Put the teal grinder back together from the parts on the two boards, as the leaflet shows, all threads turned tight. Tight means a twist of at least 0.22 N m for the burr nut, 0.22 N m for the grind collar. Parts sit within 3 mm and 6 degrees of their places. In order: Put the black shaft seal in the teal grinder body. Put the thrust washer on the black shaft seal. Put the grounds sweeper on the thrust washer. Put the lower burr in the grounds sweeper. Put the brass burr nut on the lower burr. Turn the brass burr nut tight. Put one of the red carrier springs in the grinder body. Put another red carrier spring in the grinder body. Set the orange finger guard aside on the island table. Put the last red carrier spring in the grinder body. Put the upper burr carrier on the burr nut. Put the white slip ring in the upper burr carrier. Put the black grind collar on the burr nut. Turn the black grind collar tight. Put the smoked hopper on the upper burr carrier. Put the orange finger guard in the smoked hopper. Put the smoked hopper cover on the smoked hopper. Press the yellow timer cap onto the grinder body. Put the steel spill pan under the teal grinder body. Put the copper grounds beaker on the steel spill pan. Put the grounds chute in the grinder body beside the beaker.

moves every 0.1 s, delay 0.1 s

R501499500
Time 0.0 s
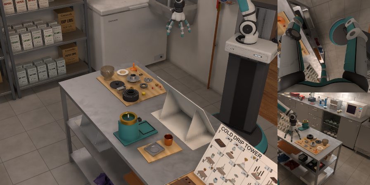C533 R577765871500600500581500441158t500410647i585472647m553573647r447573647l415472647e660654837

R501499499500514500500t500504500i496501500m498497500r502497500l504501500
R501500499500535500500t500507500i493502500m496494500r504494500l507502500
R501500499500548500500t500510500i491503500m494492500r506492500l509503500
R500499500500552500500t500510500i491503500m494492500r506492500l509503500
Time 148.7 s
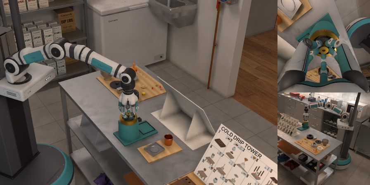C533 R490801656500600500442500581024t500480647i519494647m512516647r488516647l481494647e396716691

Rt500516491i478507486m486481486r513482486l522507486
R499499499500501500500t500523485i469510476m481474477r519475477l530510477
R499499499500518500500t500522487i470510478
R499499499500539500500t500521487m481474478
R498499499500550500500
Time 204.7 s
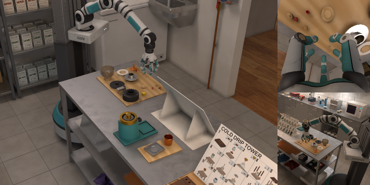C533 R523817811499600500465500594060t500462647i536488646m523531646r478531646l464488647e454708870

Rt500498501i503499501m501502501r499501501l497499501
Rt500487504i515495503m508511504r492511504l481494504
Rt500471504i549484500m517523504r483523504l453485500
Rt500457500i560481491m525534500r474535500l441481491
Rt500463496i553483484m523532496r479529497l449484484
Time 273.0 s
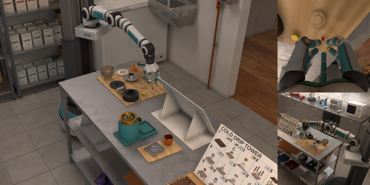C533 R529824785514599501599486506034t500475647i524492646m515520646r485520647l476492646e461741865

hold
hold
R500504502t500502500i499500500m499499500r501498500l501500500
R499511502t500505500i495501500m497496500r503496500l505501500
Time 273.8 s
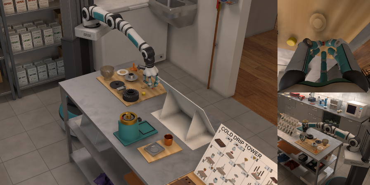C533 R529832785514599501599486507023t500481647i519494647m512516647r488516647l481494647e461745865

R499509501t500501500i499500500m500499500r501499500l501500500
R499506502t500503499i496501499m498497499r503497498l504501499
Rt500504498i494502497m496495497r504495497l506502497
Rt500498501i502500501m500501501r498502501l498500501
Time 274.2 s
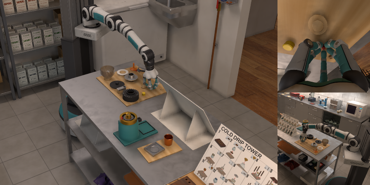C533 R529836785514599501599486507016t500484645i515495645m510513645r491512645l485495645e461748864

R499499501t500498502i502499502r498502502l497499502
Rt500501502i501500503m500501503r500500503l499500503
Ri498501501m499498501l502501501
Rt500505500i496501500m498497500r503496500l504501500
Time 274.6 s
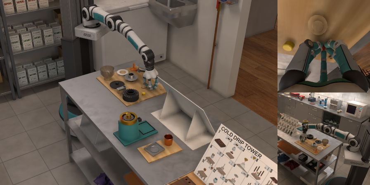C533 R529836785514599501599486507015t500485647i515495647m509514647r491512647l484495647e461748864

Rt500505500i495501500m497496500r503495500l505502500
Rt500505500i495501500m497496500r503495500l505501500
Ri495502500m497496500r501499500l505502500
Rt500500499i500500499m500499499l506502499
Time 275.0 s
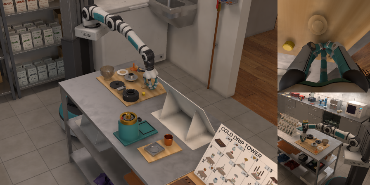C533 R529836785514599501599486507008t500489648i512496648m507510647r493509648l488496647e461748864

Rt500503498i496501498m498496498r504495497l504501498
R500500501t500507497i491503495m495492495r507490494l508502495
Rt500510495i486504492m492489492r509487491l511504492
Rt500510494i485505491m491489492l512504492
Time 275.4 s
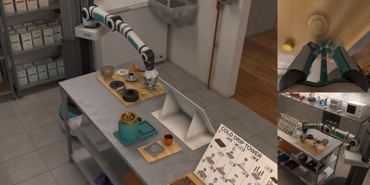C533 R529836785514599501599486507006t500489647i511496647m507509647r494508647l490497647e461749864

hold
Rr509488492
Ri486504492
hold
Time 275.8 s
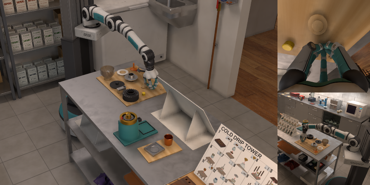C533 R529836785514599501599486507005t500490646i511497647m507509647r494508647l490497647e461749864

hold
R499493501
R499486503
R502479508
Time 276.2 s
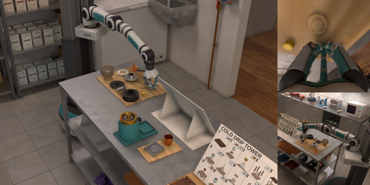C533 R529834785514599501599486507005t500490646i511497647m507509647r494508648l490497647e461748864

R507475516
R516471530499499501500
R522469543498499501500
R526468551498499502500
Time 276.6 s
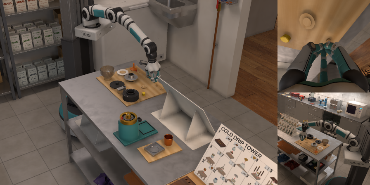C533 R534824795513599500599487507005t500490646i511497647m507509647r494508648l490497647e463734868

R528469555498499502500
R530472557498498502500
R530473557498498503500
R530473556498498503500
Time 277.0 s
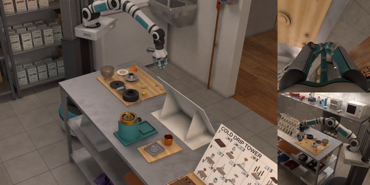C533 R547811819511599496599490510005t500490646i511497647m507509647r494508648l490497647e467715882

R530474557498498502500t500509495i486503491r510488491
R530474557497498502500
R530474557497498502500
R530475557498498502500
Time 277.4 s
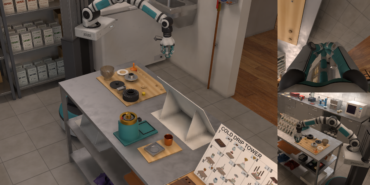C533 R560800843507599492599494513005t500490647i511496647m507509647r494508648l490497647e471706896

R529476556498498502500
R528478553498498502500
R525479548
R520483540500499501500
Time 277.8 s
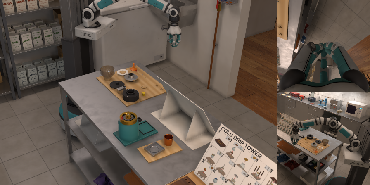C533 R573790868504599489599497516005t500490647i511496647m507509647r494508648l490497647e476705908

R515486530
R510490520
R506493511
R501496505500500500500
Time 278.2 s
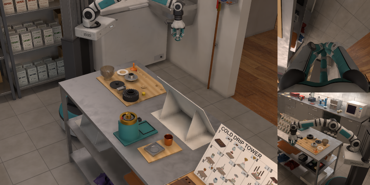C533 R580785880504599488599498517005t500490647i511496647m507509647r494508648l490497647e480707914

R499498501
hold
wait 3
R498499498
hold
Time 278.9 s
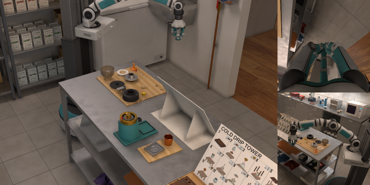C533 R580784880503599488599499517005t500490647i511496647m507509647r494508648l490497647e480707915

hold
R498499499
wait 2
B499497500
B496493500
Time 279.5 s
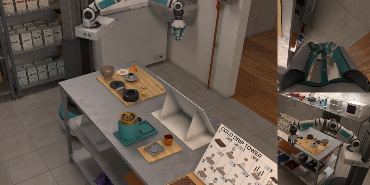C533 R580785880503599488599499517005t500490647i511496647m507509647r494508648l490497647e480707915

B493488500
B490483500
B487478500
B485473500
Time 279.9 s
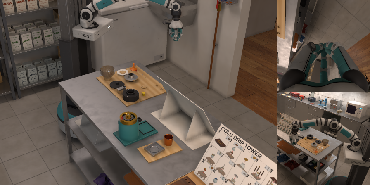C533 R574784876503599488599499517005t500490647i511496647m507509647r494508648l490497647e475707912

B482469501
B480465501
Rt501509495i486503492m490490492r511488490l512503493 B477461500
B475457500
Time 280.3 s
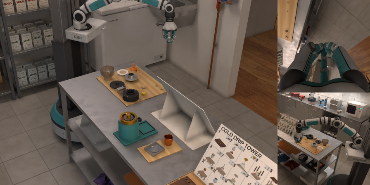C533 R561784867503599488599499517005t500490647i511496647m507509647r494508648l490497647e463707903

B473453500
B472450500
B470447501
B468445501
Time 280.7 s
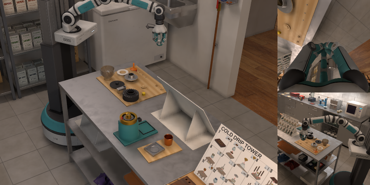C533 R541784853503599488599499517005t500490647i511496647m506509647r495508647l491496647e444707890

B467443500
Rt501509496i486504492m492490493r510488491 B466441500
B465439501
Rt501509495 B465438501
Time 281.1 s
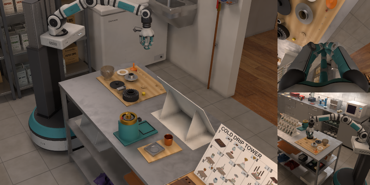C533 R517785837503599488599499517005t500489647i511496647m506509647r495508647l491496647e420707874

B464438500
B464437500
B464437501
Rt501509495r509488491l511504493 B465438501
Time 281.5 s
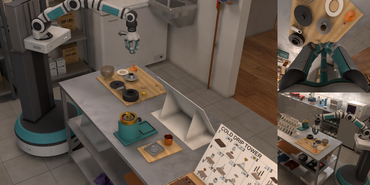C533 R490784819504599488599499517005t500490647i511496647m507509647r495508647l491496647e394707856

Rt501509495 B465440500
Rt501509495m492489492 B466441500
Rt501509495 B467443501
Rt501509495 B468445501
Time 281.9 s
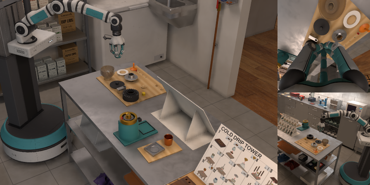C533 R465784802504599488598498517005t500490647i511496647m507509647r494508647l490497647e369707839

Rt501509495 B470447500
Rt501509494 B472450500
Rt501509494 B473453500
Rt501509495m491490493 B475457500
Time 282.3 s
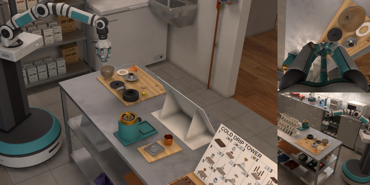C533 R444784787504599488598498517005t500489647i511496647m507509647r494508647l490497647e347707824

Rt501509495l511503493 B478461501
Rt501509495 B480465501
Rt501510495 B482469500
Rt501510495 B485473500
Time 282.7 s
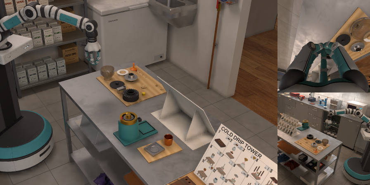C533 R428785777504599488598498518005t500489647i511496647m507509647r494508647l490496647e330707812

Rt502510495 B487478500
Rt502510494 B490483500
Rt502510494i485504491 B493488500
Rt502510494 B496493500
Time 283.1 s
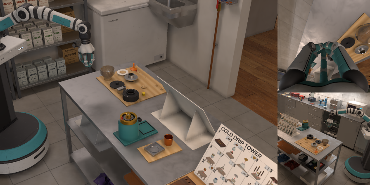C533 R420784771504599488598498518005t500489647i511496647m507509647r494508647l490496647e321707805

Rt502509495m492490492r509489492 B499497500
Rt502509495 B503498500
Rt502510495 B508496500
Rt502510495 B513492500
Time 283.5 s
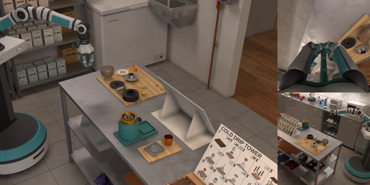C533 R419784770504599488598498518005t500489647i511496647m507509646r494508647l490496647e319707804

Rt502510495 B518489500
Rt502510495l511504494 B523486500
Rt502510494 B528483500
Rt502510494 B531481500
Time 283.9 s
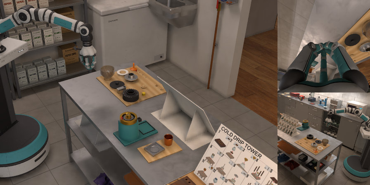C533 R425784761504599488598498518005t500489647i511496647m507509646r494508647l490496647e324707796

Rt502510494l511504493 B535479500
Rt502510495 B539476501
Rt502510495 B542474501
Rt502510494 B544472500
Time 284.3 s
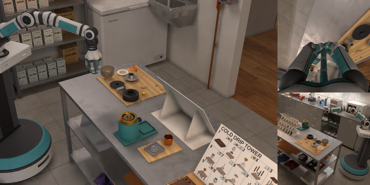C533 R435784746504599488598498518005t500490647i511496647m507509646r494508647l490497647e334707782

Rt502510494 B547471500
Rt502510494 B549470500
R499499500t502510494 B551469500
Rt502510494 B552468500
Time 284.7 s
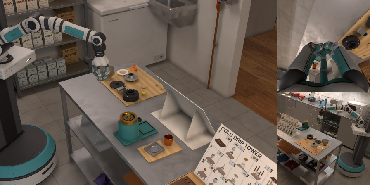C533 R449785725504599488598499518005t500490647i511496647m507509646r494508647l490497647e347707762

Rt502510494 B552467500
Rt502510494 B552467500
Rt502510495m492490493 B552468500
Rt502510495 B551469500
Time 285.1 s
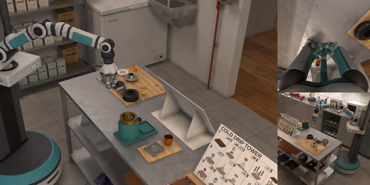C533 R463784702504599488598498518005t500490647i511496647m507509646r494508647l490497647e361707739

Rt502510494 B550470501
Rt502510494 B548470501
Rt502510494 B546471500
Rt502510494 B543473500
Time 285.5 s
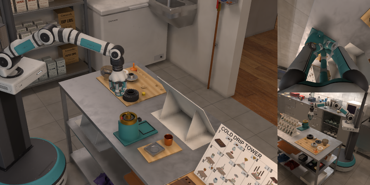C533 R477785682504599488598499518005t500490647i511496647m507509647r494508648l490497647e376707718

Rt502510494 B540476500
Rt502510494 B536478500
Rt502510494 B533480500
Rt502510494 B529482500
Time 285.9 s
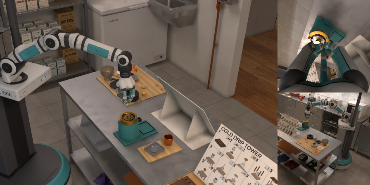C533 R488785665504599488598499518005t500490647i511496647m507509647r494508648l490497647e387707700

Rt502510494 B524485500
Rt502510494 B519488500
Rt502510494 B515491500
Rt502510495 B510494500
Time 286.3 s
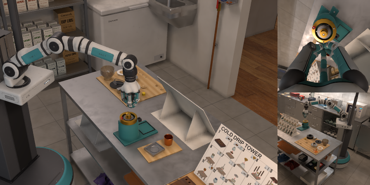C533 R495785655504599488598499518005t500490647i511496647m507509647r494508648l490497647e394707689

Rt502510495l511503494 B505497500
Rt502510495
Rt502510494
Rt502510494l511503493
